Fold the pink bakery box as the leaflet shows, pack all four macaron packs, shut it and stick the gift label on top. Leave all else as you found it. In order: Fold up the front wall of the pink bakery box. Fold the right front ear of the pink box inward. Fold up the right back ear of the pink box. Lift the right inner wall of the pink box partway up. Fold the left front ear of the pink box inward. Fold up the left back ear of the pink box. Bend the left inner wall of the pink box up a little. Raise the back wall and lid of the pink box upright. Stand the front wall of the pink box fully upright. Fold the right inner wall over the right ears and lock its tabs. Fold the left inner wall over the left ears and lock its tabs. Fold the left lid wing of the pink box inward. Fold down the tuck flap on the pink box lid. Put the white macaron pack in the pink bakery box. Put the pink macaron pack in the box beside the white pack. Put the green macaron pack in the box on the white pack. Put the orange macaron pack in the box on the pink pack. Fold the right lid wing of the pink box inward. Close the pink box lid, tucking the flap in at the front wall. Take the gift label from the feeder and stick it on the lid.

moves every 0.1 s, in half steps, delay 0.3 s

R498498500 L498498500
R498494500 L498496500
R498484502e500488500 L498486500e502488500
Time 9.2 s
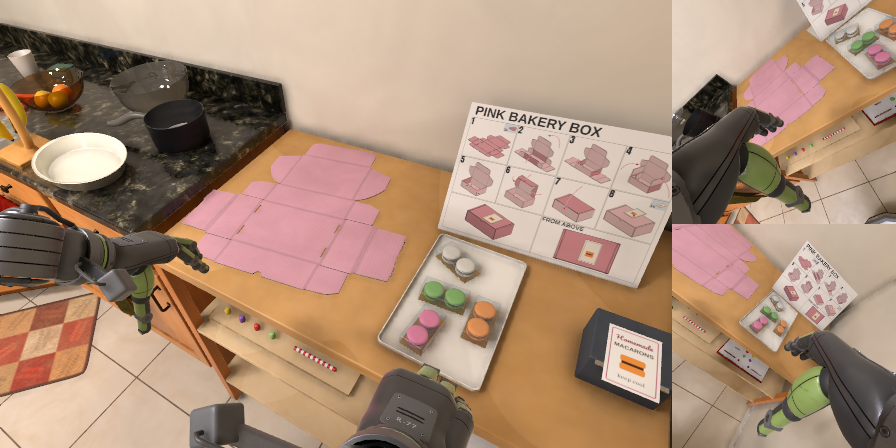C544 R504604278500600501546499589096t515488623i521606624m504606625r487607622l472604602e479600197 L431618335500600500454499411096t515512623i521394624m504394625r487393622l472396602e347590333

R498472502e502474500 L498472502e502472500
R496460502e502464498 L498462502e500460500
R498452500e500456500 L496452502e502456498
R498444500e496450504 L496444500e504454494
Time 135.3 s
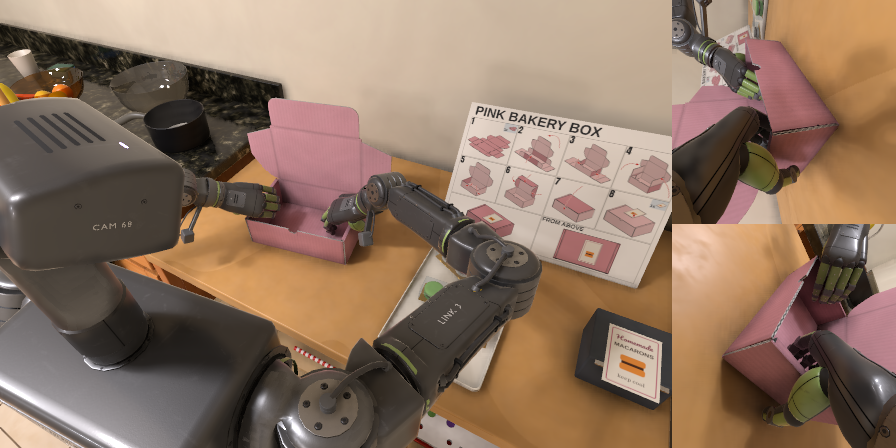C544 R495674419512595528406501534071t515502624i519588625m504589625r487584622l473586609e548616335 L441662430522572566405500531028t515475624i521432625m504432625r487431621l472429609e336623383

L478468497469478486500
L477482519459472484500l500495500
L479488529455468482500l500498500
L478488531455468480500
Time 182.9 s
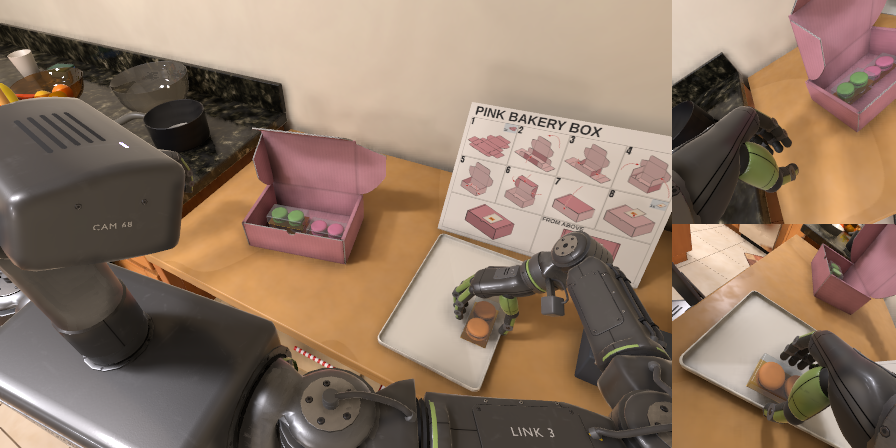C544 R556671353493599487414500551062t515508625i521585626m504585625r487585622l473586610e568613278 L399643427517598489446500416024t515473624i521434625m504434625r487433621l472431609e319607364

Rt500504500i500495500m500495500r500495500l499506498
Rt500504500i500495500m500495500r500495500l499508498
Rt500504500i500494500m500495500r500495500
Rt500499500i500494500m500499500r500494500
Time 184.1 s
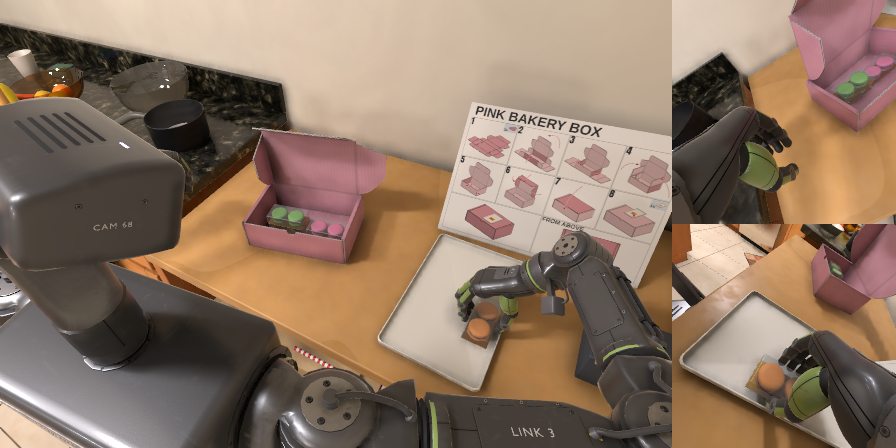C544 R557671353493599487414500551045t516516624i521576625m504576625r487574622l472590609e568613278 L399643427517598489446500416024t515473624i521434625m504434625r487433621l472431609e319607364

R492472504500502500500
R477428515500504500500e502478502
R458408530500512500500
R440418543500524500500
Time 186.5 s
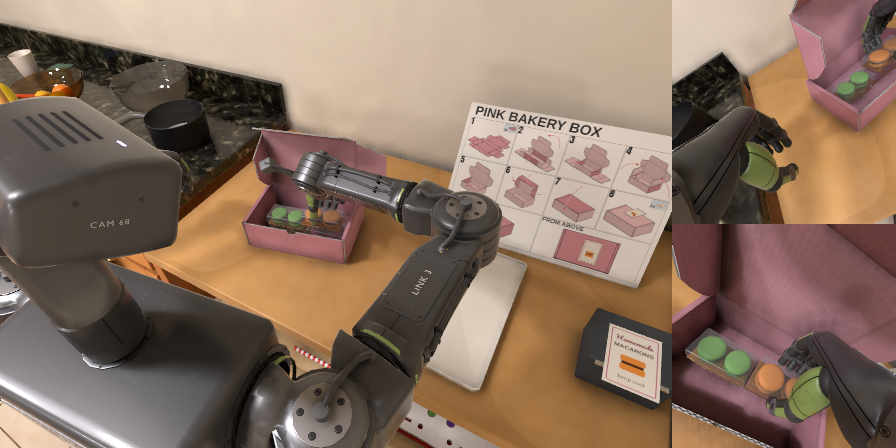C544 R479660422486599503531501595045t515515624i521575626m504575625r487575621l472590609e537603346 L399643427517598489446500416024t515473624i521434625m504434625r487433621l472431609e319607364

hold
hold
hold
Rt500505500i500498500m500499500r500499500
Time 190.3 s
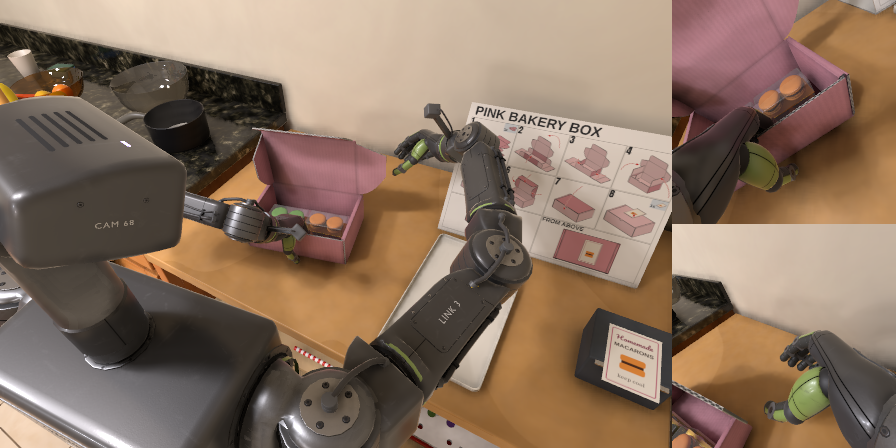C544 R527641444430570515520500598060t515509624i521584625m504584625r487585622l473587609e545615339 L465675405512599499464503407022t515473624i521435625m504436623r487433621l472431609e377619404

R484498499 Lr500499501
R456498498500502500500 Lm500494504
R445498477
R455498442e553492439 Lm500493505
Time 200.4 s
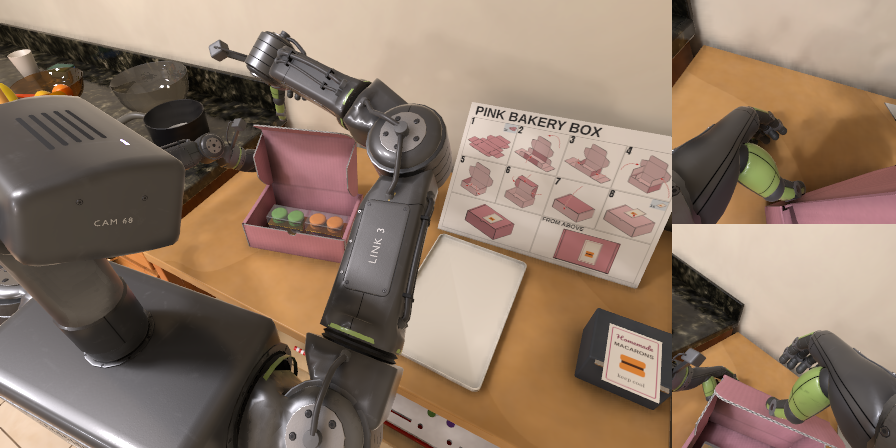C544 R467600444487594530529475592050t515514624i521579625m504579625r488579621l472582609e516570347 L456666464571561464471478407070t515496624i521411625m504410625r487410621l472408608e365621401

R483526517478498507500
R483530511480498507500
R483540479484500505500
R485550449490500501500t500502501l500499500e528522501
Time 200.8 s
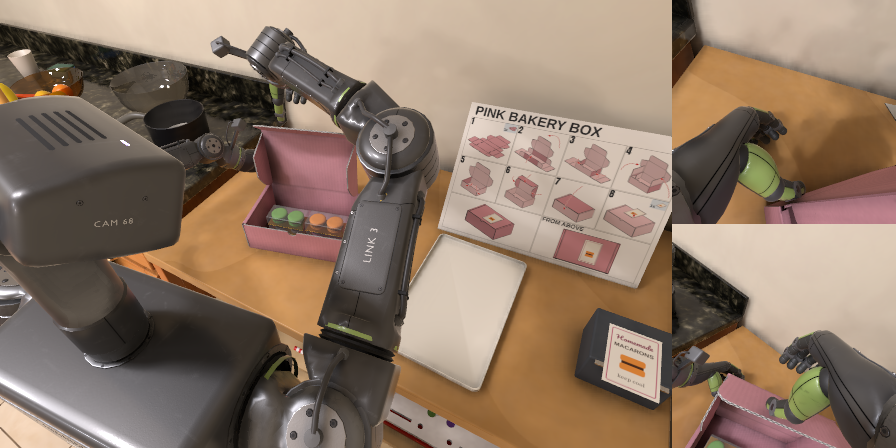C544 R465603446484596521529484594050t515514624i521579625m504579625r488579621l472582609e513572350 L456666463571560464472478407070t515495624i521411625m504410625r487410621l472408608e364621400

R489552441494500502500t500501501i500499501m500499500e538524498
R490552451496500502500i500500501r500498500l500498500
R492550468500500500500t500505499i500497500m500498500
R493546474506500498500t500511498i500495499m500497499r500497500l500497500
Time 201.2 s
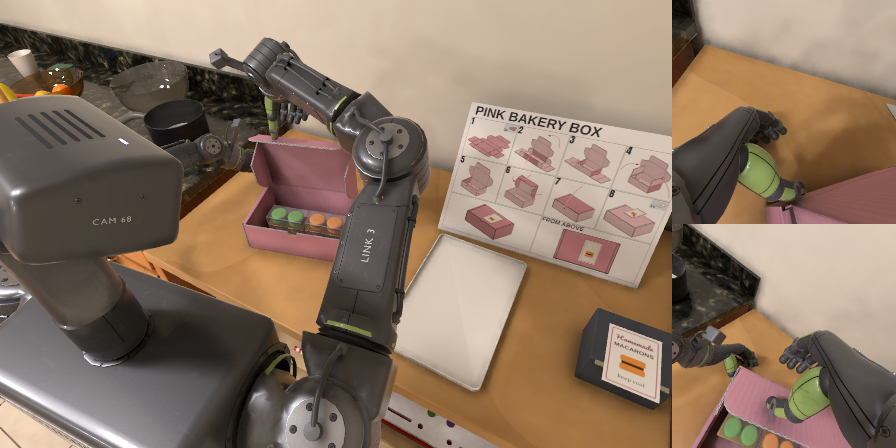C544 R461614439480598510529496596048t516516625i521579625m504579625r488579621l472581609e514578352 L456666463571560464472478407070t515496624i521411625m504410625r487410621l472408608e364621400

R488554457520500493500t500518497i500491499m500495499 L500498498
R483564437535500488500i500492499m500495499r500498500l500498500
R481562435543500486500t500505500i500496500r500494500l500495500
R485558447547500486500t499492502i500500501m500498501r500498500l500498500
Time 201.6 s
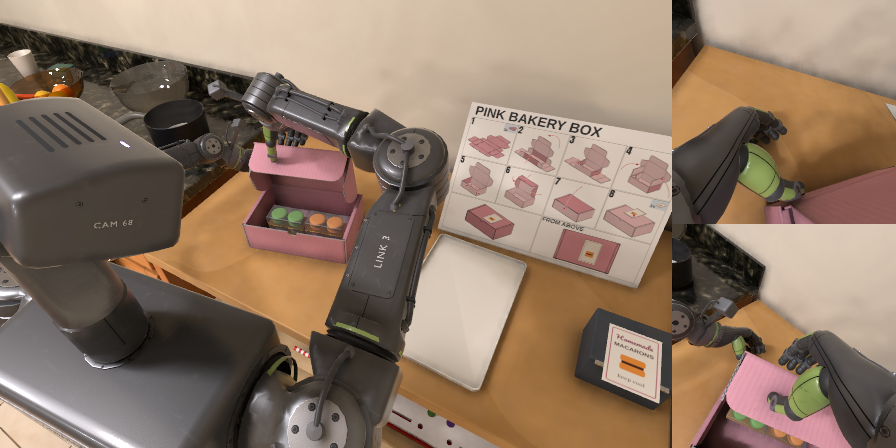C544 R459623433481597513530493595038t516523623i521575625m504577625r488577621l472579609e518580351 L456666463571560464472478407070t515496624i521411625m504410625r487410621l472408608e364621400

R488556459547500486500t499491501
R490554465545500488500t499492501m500499501r499500500e481534521
R491548472541500490500t499495500e475534523
R493542474535500490500t499498500i500499499m500498500r500499500e473542523
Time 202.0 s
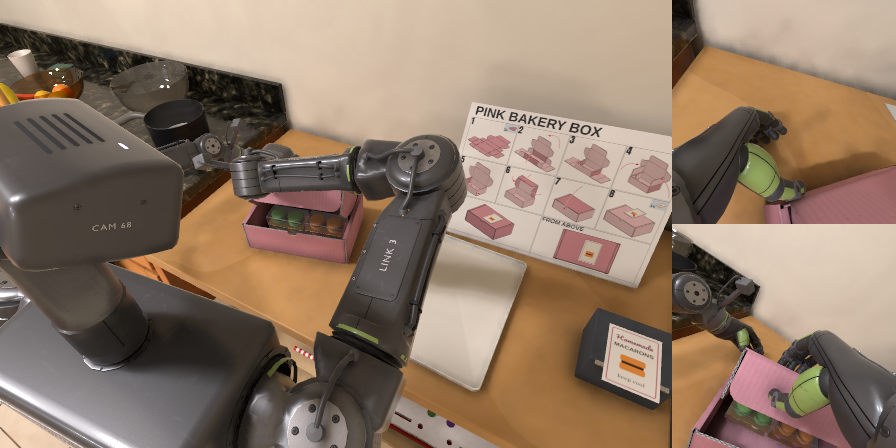C544 R456635422491590543527460588035t516523624i521573626m504574625r488574621l472575609e522582350 L456665463571560465472478406070t515495624i521411625m504410625r487410621l472408608e364621400

R493538478524500493500t499500500e483552519
R495532484514500497500t500501500i500498500r500496500l500496500e493558514
R498518492508500498500t501508499i500496500m500498499r500493500l500493500e498538508
R500506496t502511499i500495500r500499500e502516502
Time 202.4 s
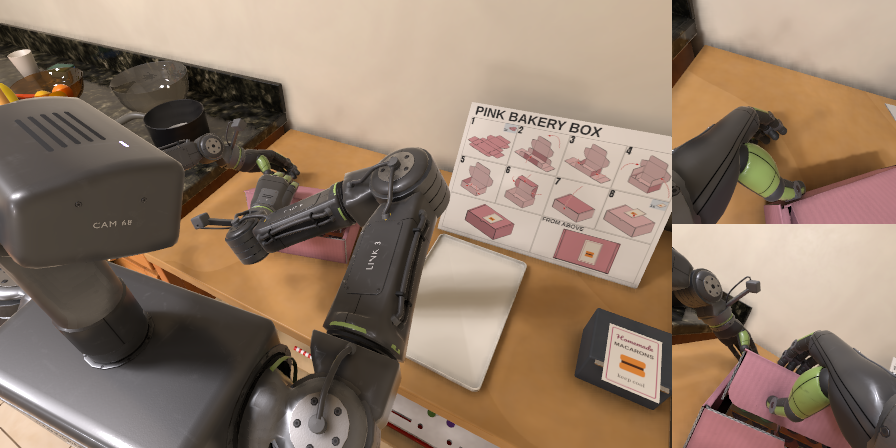C544 R454644417498575566523436574042t515516625i521573625m504573626r487573621l472575609e518590354 L456666463571560464472478407070t515495624i521411625m504410625r487410621l472408608e364621401

hold
Rr500499500 Lt500501500
hold
Rt501508499 Lt500502500
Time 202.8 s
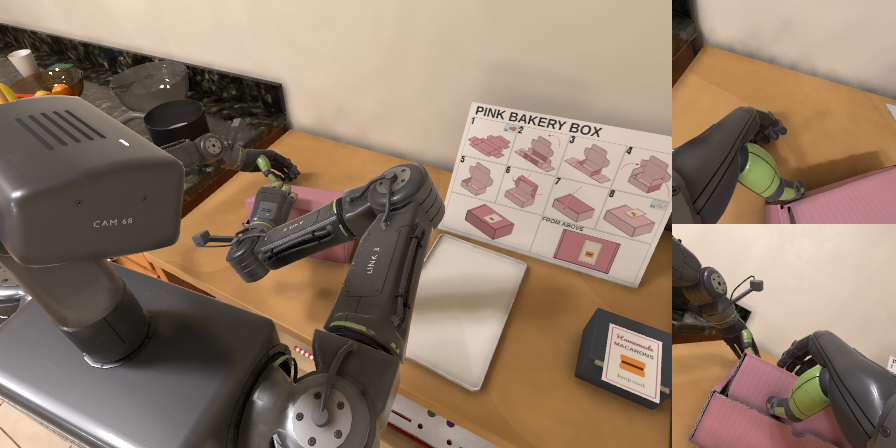C544 R453648415498572569522433571040t515516625i521570626m504573625r487572622l472569609e517597356 L456666463571560464472478407070t515495625i521411625m504410625r487410621l472408608e364621400

R502500500498500500500t501506499i500498499
R500500496486500503500t500502500i500499500m500499500r500499500
R496500492474500509500t500499500i500501500m500501500r500501500l500501500 Lt500502499
R497500488463500512500t500497500i500503500m500503500r500503500l500503500e516486491
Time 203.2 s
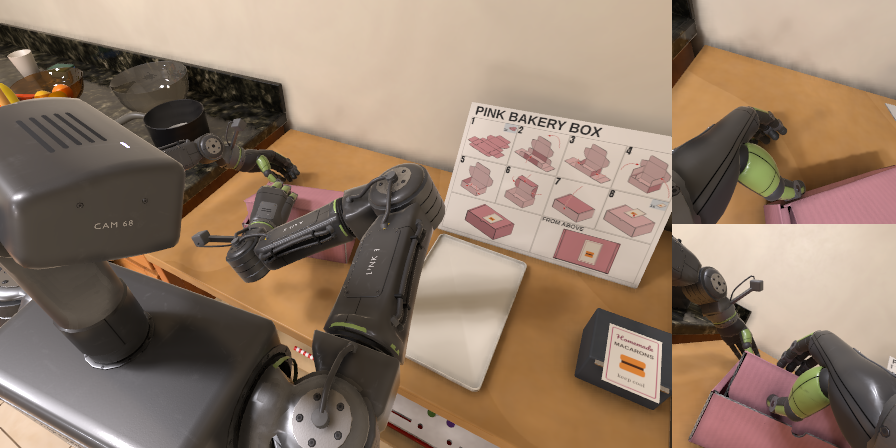C544 R453648415498573569522433571039t515518624i521570626m504573625r487573622l472569609e517597356 L456666463571560464472478407069t515495625i521411625m504410625r487410621l472408608e364621400

R497502486457498512500t500499500i500501500m500501500r500501500l500501500e519480489
R497506484459498512500t500497500i500502500m500501500r500502500l500502500e514488491
R495514482465500510500t500496500i500508500m500503500r500505500l500508500e512500495 Lt500500501
R497520484476500507500t500498500i500507500r500505499l501510500e508510498 Lt500499501
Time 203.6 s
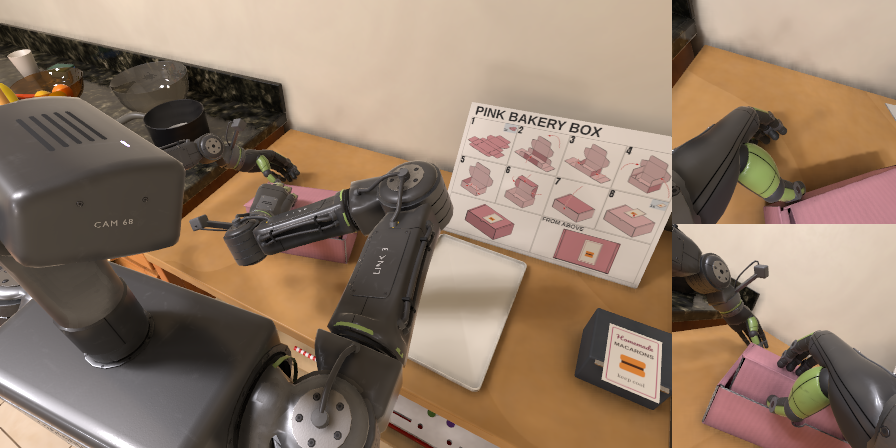C544 R453649414493585552526451583043t515516624i521572626m504576626r487576622l472570609e520596355 L456666463571560464472478407071t515496624i521411625m504410625r487410621l472408608e364621400

R499524490484500505500m500502499r500504499e506512500
R500526494492500504500r500501500l500505500e502516502 Lt500499500
R500524494r500499500l500502500e496514504
R500520494
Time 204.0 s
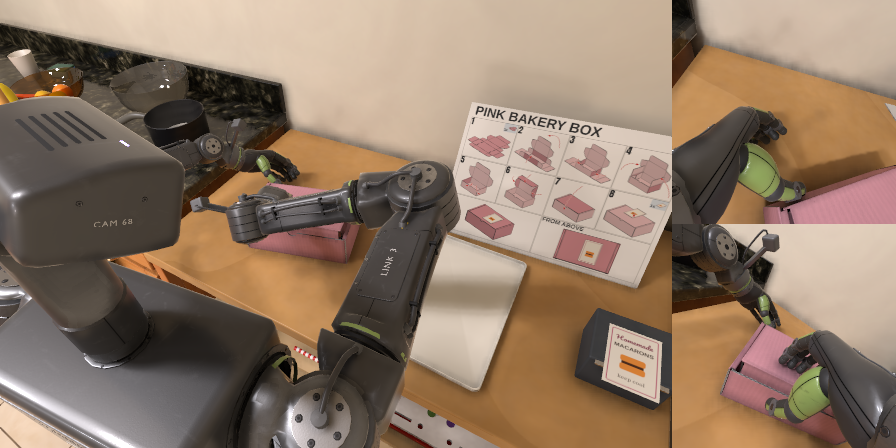C544 R451653410487594532528473592052t515513624i521579626m504581626r487580622l472579609e523594353 L456666463571560464472478407071t515496625i521411625m504410625r487410621l472408608e364621400

R500516496m500498500
hold
Rr501498500
R500508498
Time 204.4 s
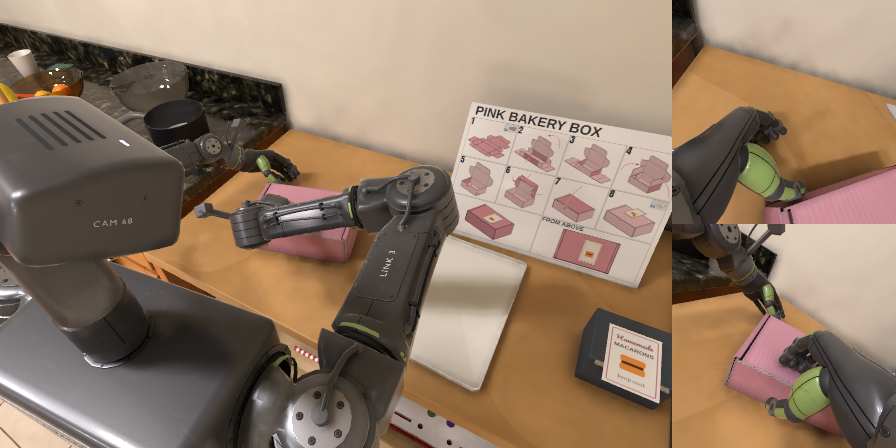C544 R451657410486594530528474592051t515514624i521579626m504581625r487581621l473582609e523597354 L456666463571560465472478407070t515496625i521411625m504410625r487410621l472408608e364621400

Rm499497501r500497500
R502504498t500505500i500495500m499496501r500494500l500495500 L498496500
R514480499496500500500t500511500m500489501r500489500 L479490513
R532452502496502496500t500505500i500494500l500495500 L457478526
R566440507501506488500t500504500i500494500m500495500r500496500l500495500e531452474 L436454529
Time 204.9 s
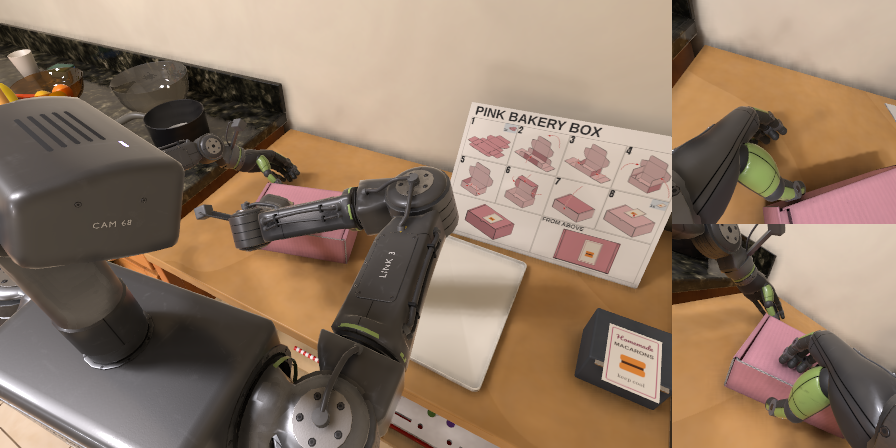C544 R451657410487594531528474592051t515514624i521579626m504580625r488581621l473581609e522597354 L456665463571560464472478407070t515496625i521411625m504410625r487410621l472408608e364621400

R600452511501510480500i500498500r500498500l500495500e544454464 L429434522t500496500i500505500m500505500r500505500l500504501
R617462514501512476500t501511498i500495499m500498499e552462459 L442430507510508503500t500489500i500513500m500512500r500513500l500512501
R623468514501512476500t500502500i500498500m500499500e548470458 L464442492520518505500t500489500i500513500m500512500l500512500
R623470514503510476500t501509498i500493499m500496499e546474456 L495460476528530505500t500490500i500512500m500512500r500512500l500510500
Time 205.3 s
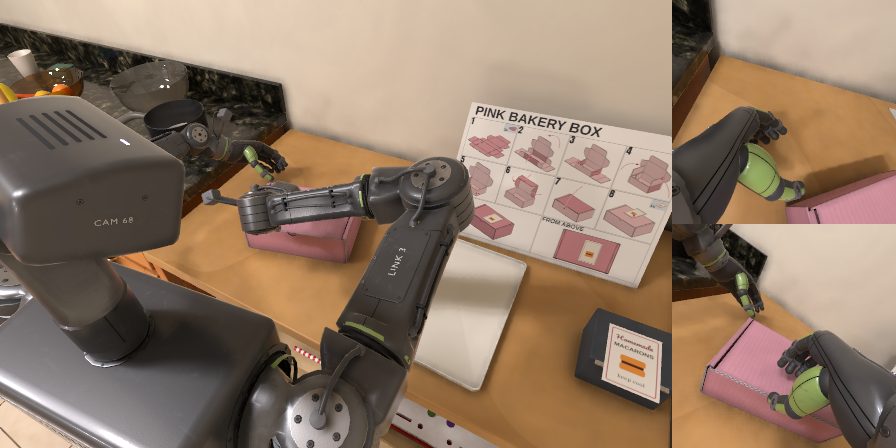C544 R461649411494595530529473592035t515521625i521572626m504571625r488571621l472574609e527592351 L446659469571560464472478407070t515495625i521411625m504411625r487410621l472409608e362620400

R624474510505510478500t499497500i500500501m500499500e548482452 L516476465536538508500t500490500i500505500m500510500r500505500l500509500
R624478506507510482500i500501500e551490449 L528482457540542508500t500491500i500505500m500505500r500505500l500505500
R624482500509510484500t499495501e553496445 L528482455540542506500t500497500i500504500m500504500r500504500l500504500
R627486492511508487500t500498501e557506437 L528484453540542506500i500501500m500501500
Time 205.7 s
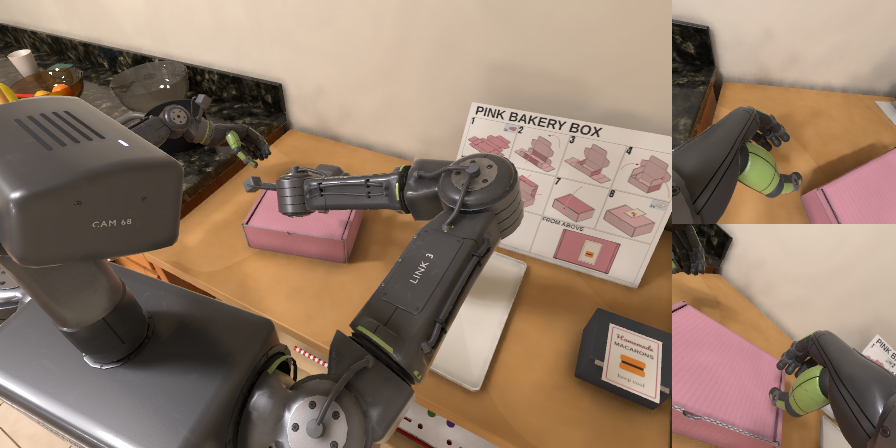C544 R488642414513594531531467589024t516529623i521567625m504569625r488570621l472572609e538584341 L440649467564568464457492410043t515483625i521426625m504425625r487425621l472423609e357616398

R627490486512506491500e560514429 L526484455542542508500t500495499i500503500m500503500l500501500
R629494485514506493500e558520423 L526482455542542508500t500498500i500501500m500501500
R627494482516506493500e550524422 L528482455540542506500t500494499i500503500m500501500
R625496480516506493500e546530420 L526484453540542506500t500501500i500500501m500499500
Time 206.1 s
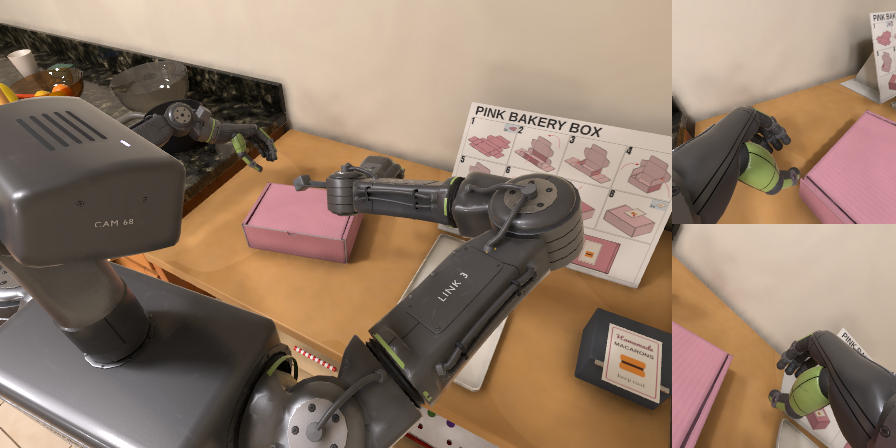C544 R516639414525590536533457584029t515524624i521569625m504569625r488570621l472572609e549583328 L445647458549582469431514429033t515478625i521429625m504430625r487430621l473428609e356616398

R621494476514506493500e540530420 L526484453540542508500t500501500i500499500
R612496464514506493500e532532422 L526482455540540508500i500499500
R603498453514506495500e528528413 L524484455540540506500
R589498438512506495500 L520488461532534506500
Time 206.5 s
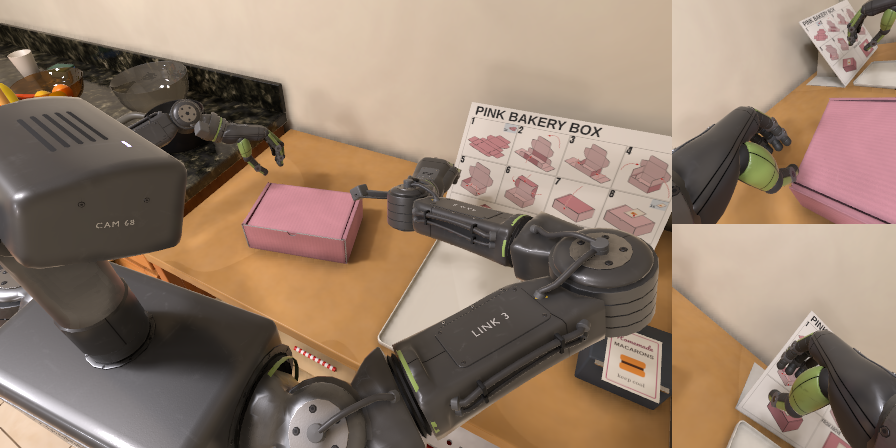C544 R546638410531583545534446577029t515524624i521569625m504569625r488570621l472572609e563590306 L450643448536592485411529464029t515475624i521431626m504431625r487430621l473428609e356616398

R578496426512506495500 L513492473522524505500
R565498411510504495500 L507494484512514503500
R553500399510504495500
R542498388510504495500
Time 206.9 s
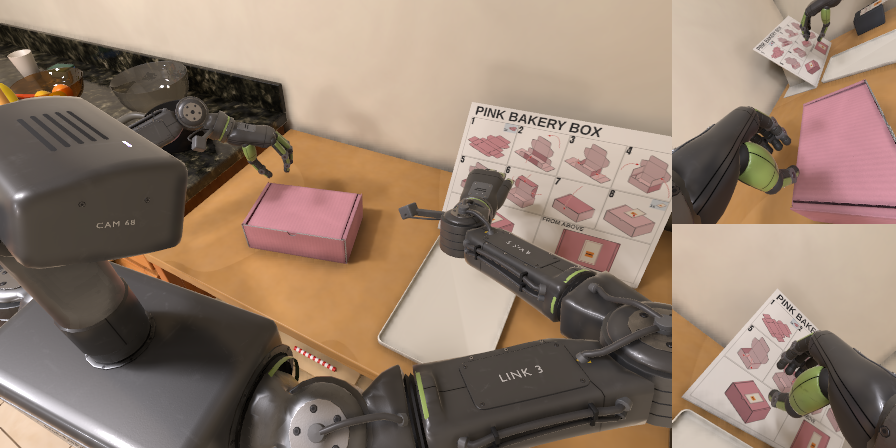C544 R565637400536578551534438571029t515524624i521569625m504569625r488570621l472572609e567595292 L454642441530595499405530492030t515475624i521430626m504430625r487430621l473428609e357615399

R536500378508504494500
R532500373508504494500
R530500373508504496500
R530502373508504496500
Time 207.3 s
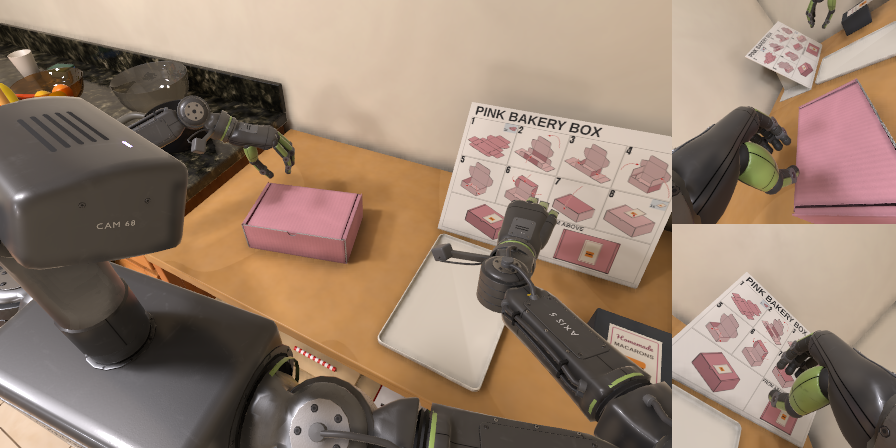C544 R576638378541573556534432565029t515524624i521569625m504569625r488570621l472572609e567605265 L455641440529596501404529497030t515475624i521430626m504430625r487430621l473428609e357615399

R532500373508504494500
R532502373508504494500
R530500373508504496500
R531502371508504496500
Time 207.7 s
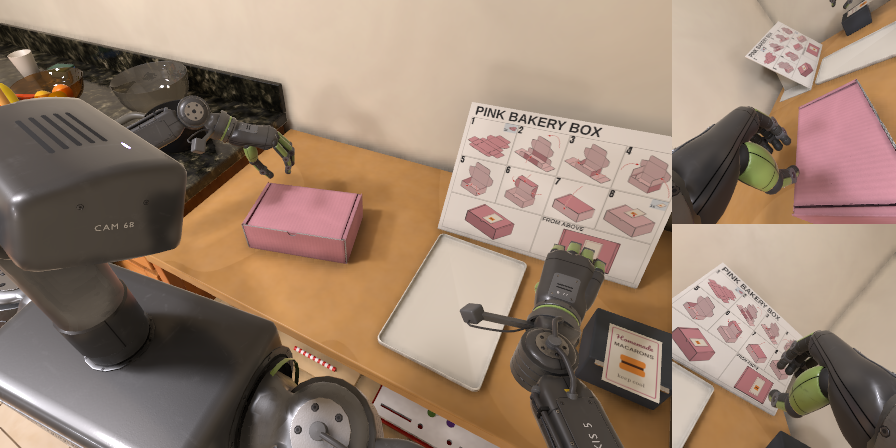C544 R584638347545567559533426559029t515524624i521569625m504569625r488570621l472572609e546618228 L455641440529596501404529497030t515475624i521430626m504430625r487430621l473428609e358615399

R530502373508504496500
R530502377508502496500
R530500385508502496500
R518500427504502496500
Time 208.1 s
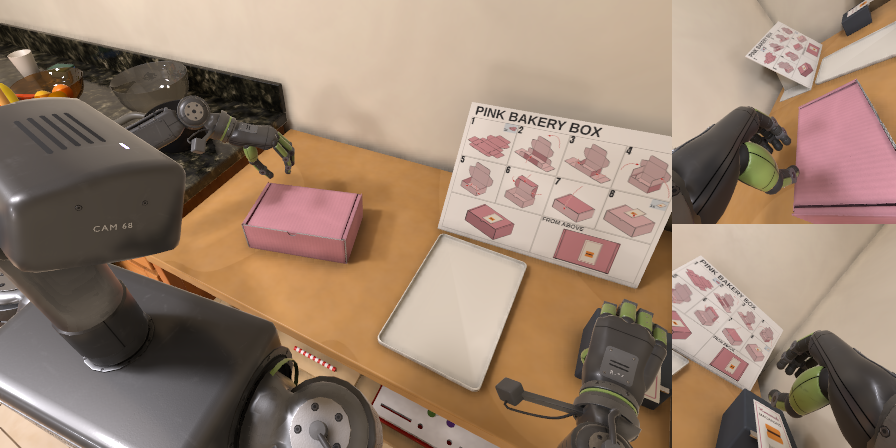C544 R590639323549562562532422554029t515524624i521569625m504569625r488570621l472572609e527624215 L455641440529596501404529497030t515475624i521430626m504430625r487430621l473428609e358615399

R505500472
R500498500500500500500
hold
hold
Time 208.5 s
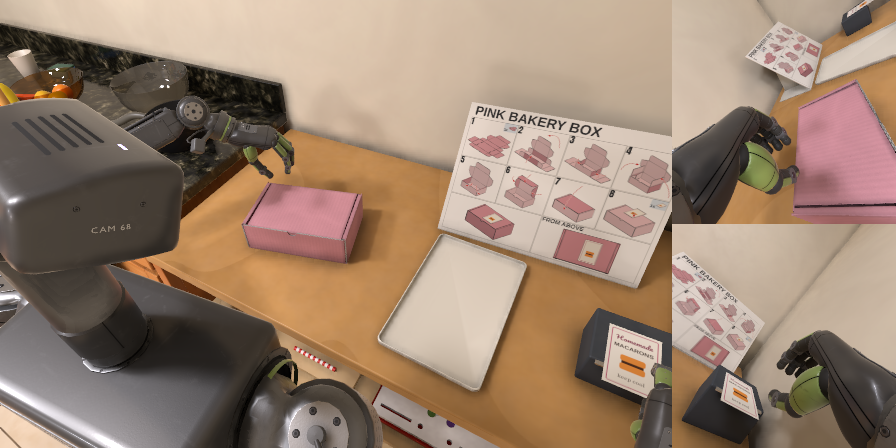C544 R594639303551558564530419550029t515524624i521569625m504569625r488570621l472572609e509631209 L455641440530596501404530497030t515475624i521430626m504430625r487430621l473428609e358615399

hold
hold
R496498504 L498500502
L498500504
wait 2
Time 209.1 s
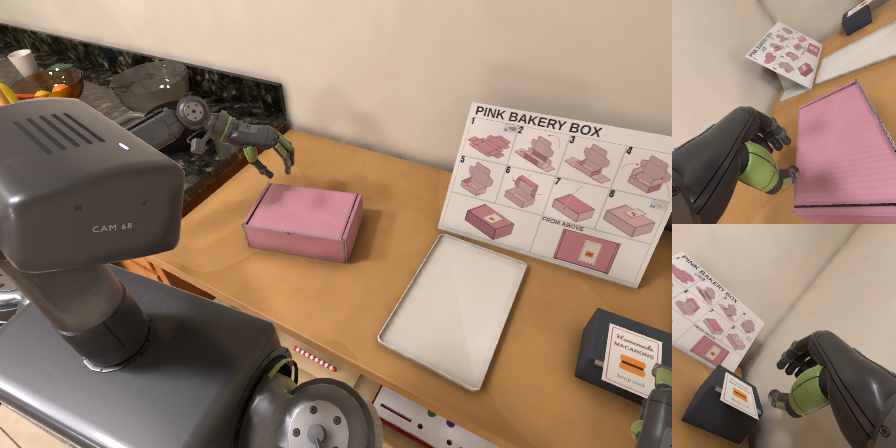C544 R594639304551558564531419549029t515524624i521569625m504569625r488570621l472572609e509631209 L455641440529596501404529497030t515475624i521430626m504430625r487430621l473428609e358615399

hold
R500514502504500498500e500510504
R500532504508500494500e500518506
R500538504508500494500e502518506
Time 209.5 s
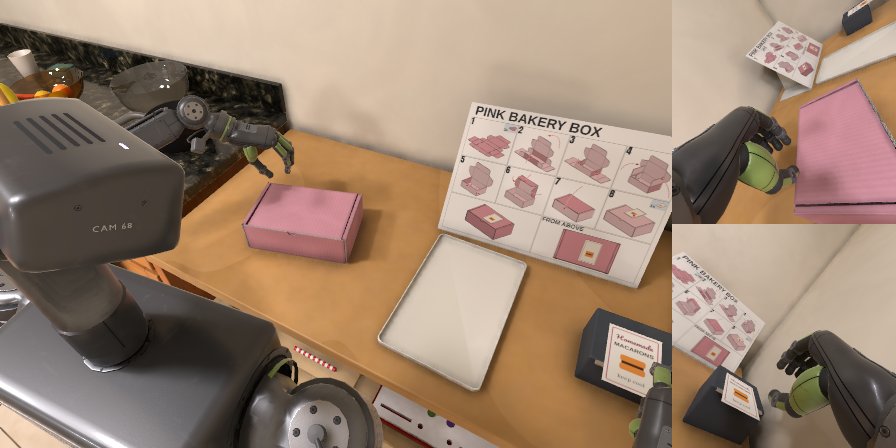C544 R594639304551558564531419549029t515524624i521569625m504569625r488570621l472572609e509631209 L455641441529596501404529497030t515475624i521430626m504430625r487430621l473428609e358615399

R502536504508500494500e502518506 Le496494500
R504540504508500492500e501526510
R505554512512500491500e505546520
R511560521512500493500e510558531
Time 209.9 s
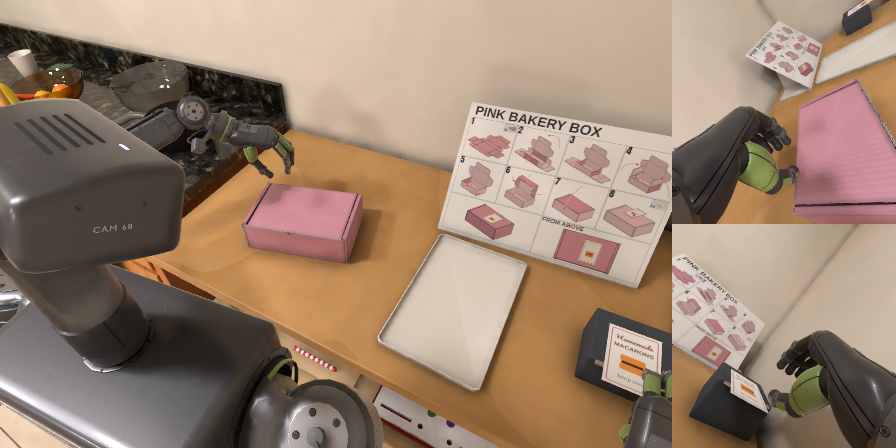C544 R594645305552553567528415545029t515524624i521569625m504569625r488570621l472572609e509633210 L455641440529596501404529497030t515475624i521430626m504430625r487430621l473428609e358615399

R518544531508500494500e520548531
R520524537
R518510535
R515502527
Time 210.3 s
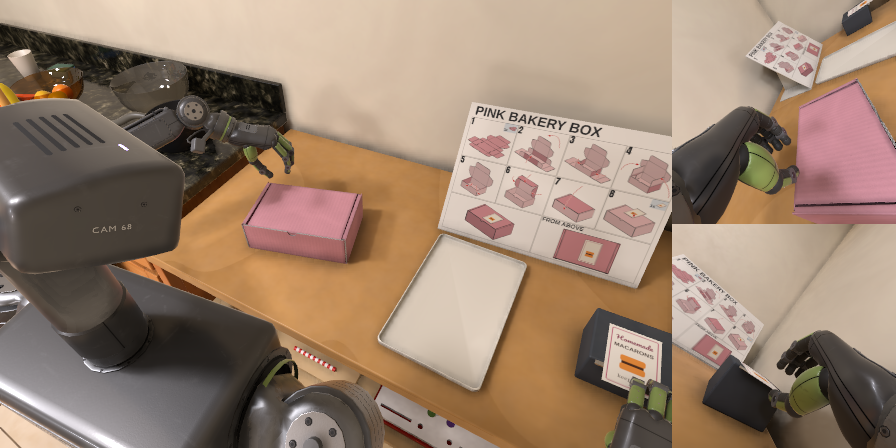C544 R597656309555544571523410538029t515524624i521569625m504569625r488570621l472572609e511643214 L455641440529596501404529497030t515475624i521430626m504430625r487430621l473428609e358614399

R507498514
hold
hold
R498498498t500505500i500495500m500496500r500496500l500495500
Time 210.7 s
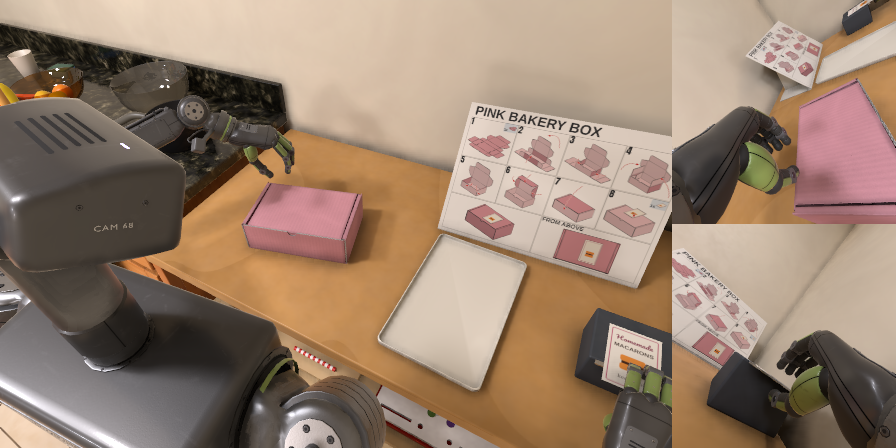C544 R600659315556543571522410537029t515524624i521569625m504569625r488570621l472572609e516648220 L455641441529596501404529497030t515475624i521430626m504430625r487430621l473428609e358614399

hold
Rt500505500i500495500m500496500r500496500l500495500
Rt500505500i500495500m500496500r500496500l500495500
Rt500504500i500495500m500496500r500496500l500495500
Rt500504500i500495500m500496500r500496500l500495500
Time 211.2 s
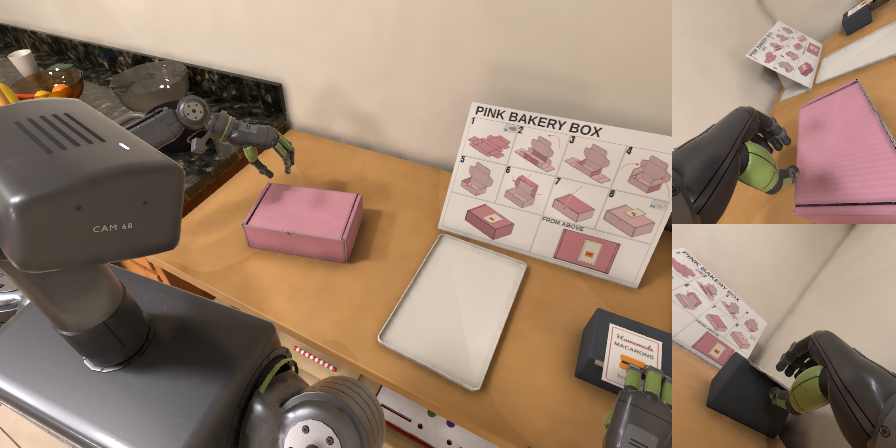C544 R601659315556543571523410537021t515528624i521565625m504565625r488566621l472568609e517648220 L455641441529596501404529497030t515475624i521430626m504430625r487430621l473428609e358614399

Rt500505500i500495500m500496500r500496500l500495500
Ri500495500m500496500r500496500l500495500
Rt500505500i500495500m500496500r500496500l500495500
Rt500505500i500494500m500496500r500496500l500495500
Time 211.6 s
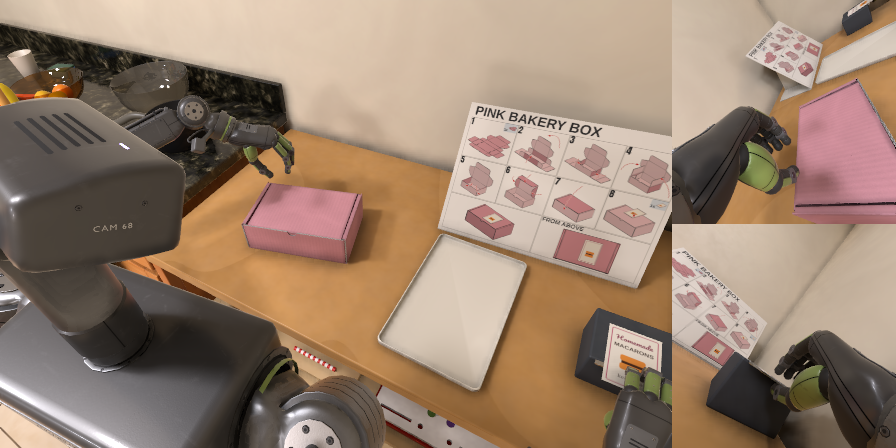C544 R601659315556543571523410537010t515534625i521558625m504560625r488561621l472561609e517648220 L455641441529596501404529497030t515475624i521430626m504430625r487430621l473428609e358614399

Rt500505500m500496500r500496500l500495500
Rt500500499i500499499m500495500r500496500
Rt500500499m500495500r500496500
Rt500508498i499494498m500500499r500493500l501496500
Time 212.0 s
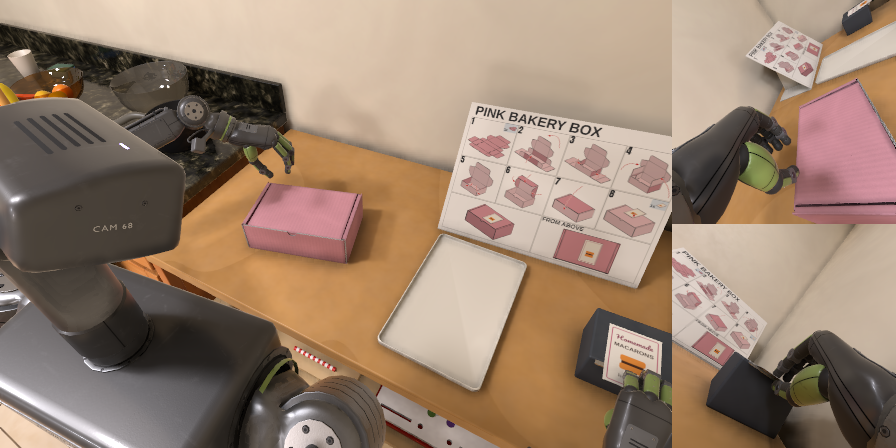C544 R601659315556543571523410537001t515538625i521554626m504556625r488556621l472555609e517648220 L455641441529596501404529497030t515475624i521430626m504430625r487430621l473428609e358614399

Rt501514496i499492498m500501499
Rt501518494i499490497m500500498
Rt501516494m500498498
Ri499490496m500498499r501496498
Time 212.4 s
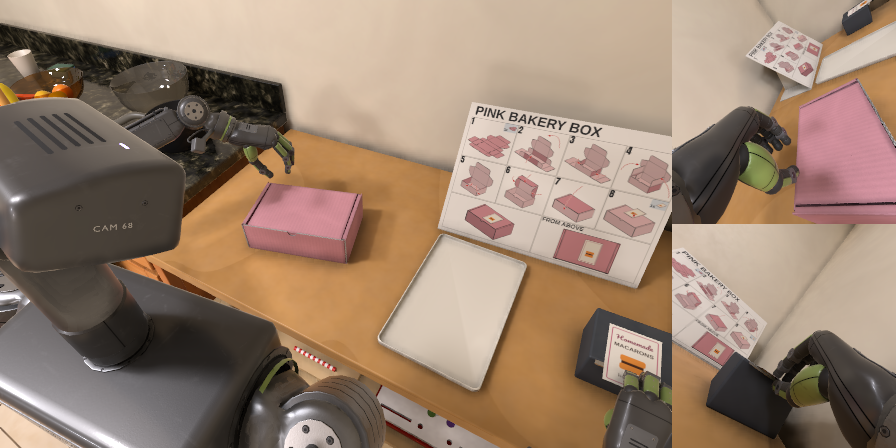C544 R600659315556543571522410537000t515540625i521553626m504553625r487550622l472550609e517648220 L455641441529596501404529497030t515475624i521430626m504430625r487430621l473428609e358614399

hold
Rm500499500
Ri499490496
R500490500
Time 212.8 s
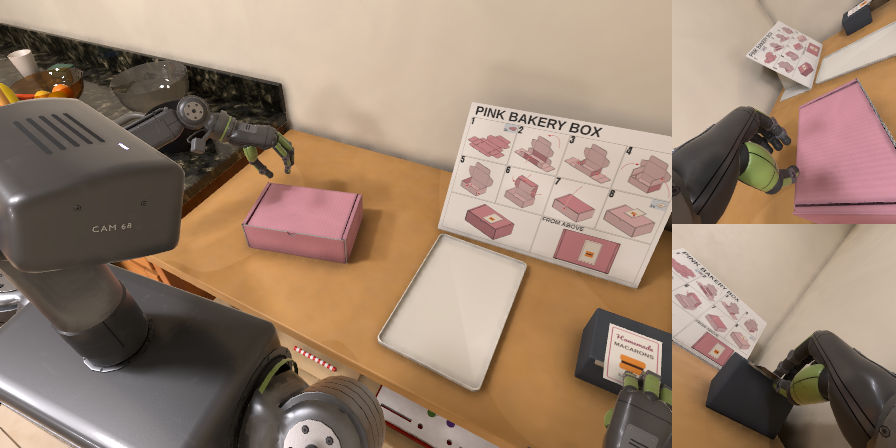C544 R600658315556543571522410537000t515541624i521553626m504553624r487550622l473549609e517648220 L455641441529596501404529497030t515475624i521430626m504430625r487430621l473428609e358614399

R498456498
R498418498498500502500
R494394498492500506500t502513495m500498499r500499499
R487390511486500509500
R475420549486500509500
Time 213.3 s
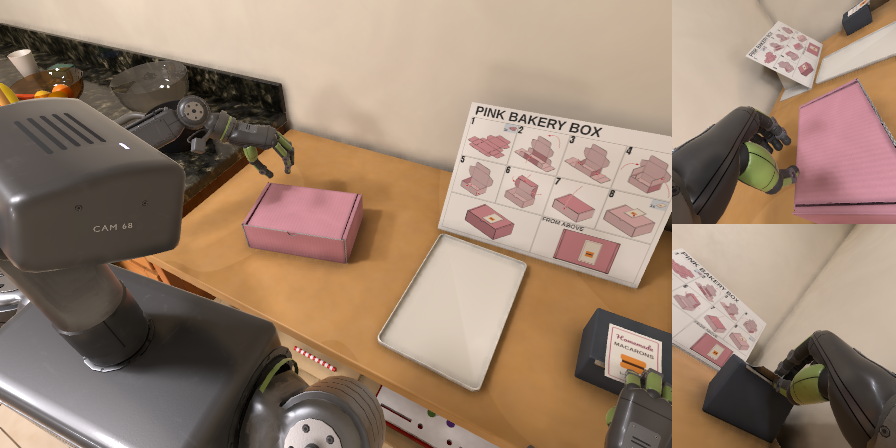C544 R601653315555544571523410538000t515542624i521552626m504554625r488548621l473549609e517644218 L455641441529596501404529497030t515475624i521430626m504430625r487430621l473428609e358614399

R466454584488498507500
R462478608488496505500
R460490620488496505500
R458494624490496505500
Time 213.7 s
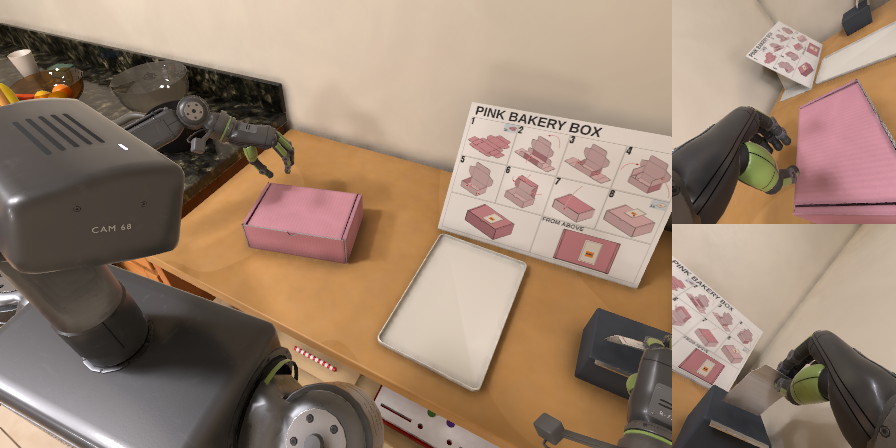C544 R598635319552553567528415545000t515542624i521552626m504554625r488547620l473549609e522636216 L455641440530596501404530497030t515475624i521430626m504430625r487430621l473428609e358614399

R458492616490498505500t502512496m501496498e582512588
R467492588492498506500e573478564
R475494565494498504500e562456541
R481496551494498504500e563416523
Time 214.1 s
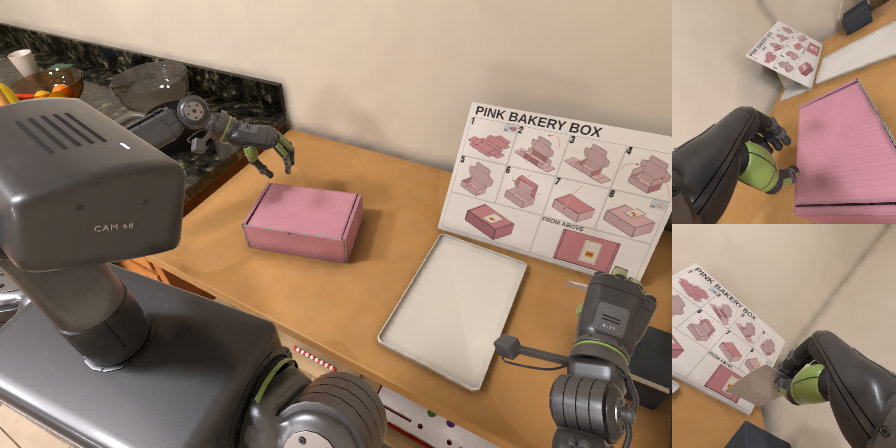C544 R590633344548561563530421553000t515542624i521552626m504554625r488547620l473549609e536648232 L455641441529596501404529497030t515475624i521430626m504430625r487430621l473428609e358614399

R481494551e569374524
R477496563496498504500e572348546
R470496577494496504500e566348577
R465492588492496506500e553360605
